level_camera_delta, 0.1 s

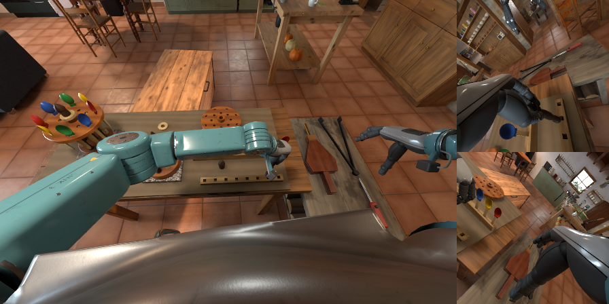R 432 416 248, 0 100 0, -13 0 99, 96, tips 15 -12 123, 21 106 124, 4 106 125. L 164 509 268, 0 100 0, -87 0 -50, 11, tips 15 -32 125, 21 -58 126, 4 -58 125. Base. Camera 682, 0 85 52, 100 0 0

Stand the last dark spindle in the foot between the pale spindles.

R500500500 L459490509500500500489t501487496i500508497m500504498
